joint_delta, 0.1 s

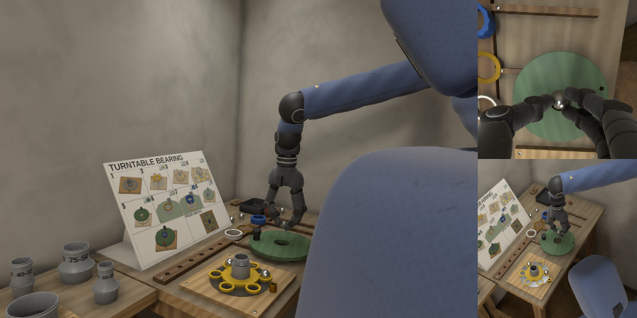R joints 131 26 -120 113 -68 27 -46, 695 -99 86, 3 -3 -100, -78 -63 -1, 13, tips 0 -18 176, 15 18 178, -15 18 178. Torso joints 490. Base. Camera -158 345 417, 94 -32 -15, -32 -95 4

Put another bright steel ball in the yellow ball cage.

R499473534533515514504487t500509497i500492497m500493498 B500500500
